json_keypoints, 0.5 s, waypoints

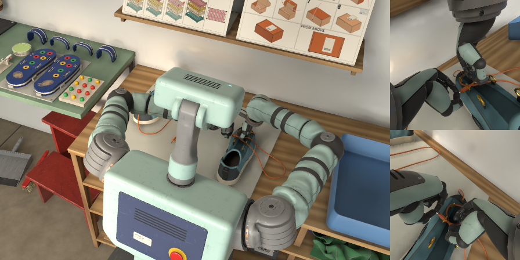R 580 -13 91, -34 18 -92, 94 3 -34, 6, tips 14 26 90, 15 52 92, 6 37 62. L 580 33 86, 10 -34 -93, -100 -3 -9, 0, tips 14 -32 90, 16 -43 92, 6 -37 53. Base. Camera -447 -247 1123, 66 28 -70, 43 -90 5
{"right": {"points": [621.5, -33.7, 201.3, 568.3, -13.1, 95.0, 592.3, -12.3, 86.2], "thumb": [14.2, 26.4, 90.4], "index": [14.8, 52.2, 91.7], "middle": [5.5, 36.9, 61.8]}, "left": {"points": [568.3, 74.4, 197.7, 569.9, 32.8, 84.7, 589.8, 33.5, 86.5], "thumb": [14.1, -32.4, 90.4], "index": [16.0, -43.1, 92.1], "middle": [5.8, -37.2, 53.2]}, "base": [0.0, 0.0, 0.000]}

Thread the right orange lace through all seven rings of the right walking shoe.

{"right": {"points": [624.3, -43.3, 208.8, 570.8, -22.6, 102.5, 595.3, -21.9, 93.6], "thumb": [14.3, 26.0, 90.4], "index": [15.0, 52.9, 92.0], "middle": [5.5, 37.1, 61.3]}, "left": {"points": [567.0, 78.3, 197.4, 569.4, 36.4, 84.5, 589.3, 37.1, 86.5], "thumb": [16.3, -47.5, 80.5], "index": [19.3, -28.1, 80.8], "middle": [5.8, -37.3, 53.1]}, "base": [0.0, 0.1, 0.000]}
